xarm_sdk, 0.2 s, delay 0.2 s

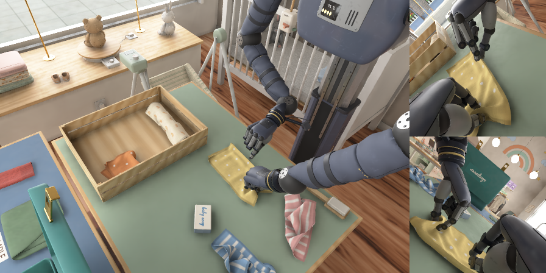R 317 -36 847, 54 4 -84, 84 6 54, 0, tips 14 38 124, 19 49 125, 6 43 68, -10 41 61, -22 40 55. L 385 62 815, 0 -1 -100, 11 99 -1, 0, tips 16 -48 123, 16 -64 125, 7 -45 63, -11 -43 56, -22 -42 51. Base. Camera 872 329 1604, -46 -51 -72, -76 65 3
right.set_servo_cartesian([316.6, -35.5, 847.4, 147.1, 0.0, 94.4])
right.set_gripper_position(0)
right.move_thumb(14.5, 37.7, 123.7)
right.move_index(18.8, 48.8, 124.9)
right.move_middle(6.4, 43.4, 68.4)
right.move_ring(-10.0, 40.9, 60.6)
right.move_little(-21.7, 40.0, 54.8)
left.set_servo_cartesian([385.3, 62.1, 814.9, -179.6, 0.0, 173.8])
left.set_gripper_position(0)
left.move_thumb(15.5, -48.0, 123.3)
left.move_index(15.7, -63.6, 124.9)
left.move_middle(6.7, -45.1, 62.7)
left.move_ring(-10.6, -42.6, 55.9)
left.move_little(-21.9, -41.8, 51.0)
base.move(0.0, 0.0, 0.0)

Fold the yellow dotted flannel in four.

right.set_servo_cartesian([318.0, -33.6, 844.4, 146.9, -0.1, 94.5])
right.set_gripper_position(2)
right.move_thumb(14.5, 40.6, 122.7)
right.move_index(18.0, 50.6, 124.8)
right.move_middle(6.3, 43.4, 68.3)
right.move_ring(-9.7, 41.7, 61.1)
right.move_little(-21.4, 40.0, 54.6)
left.set_servo_cartesian([385.0, 64.2, 810.8, -180.1, -0.1, 173.8])
left.move_thumb(16.1, -56.2, 120.1)
left.move_index(16.7, -53.9, 121.9)
left.move_middle(6.7, -44.3, 63.3)
left.move_ring(-10.6, -42.4, 56.1)
left.move_little(-21.5, -41.8, 51.1)
base.move(-0.1, 0.0, 0.0)
